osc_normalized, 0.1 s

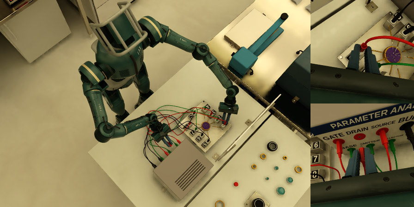R 550 -118 118, 74 1 -67, 1 -100 -1, 12. L 689 232 94, 41 -55 -73, -81 -59 0, 12. Base. Camera 786 -447 1783, -27 25 -93, 69 72 -1

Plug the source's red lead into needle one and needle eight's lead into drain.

[0.019, 0.001, -0.006, 0.000, 0.000, 0.000, 1.00, 0.003, -0.005, -0.009, 0.013, 0.011, 0.001, 1.00, 0.000, 0.000, 0.000]
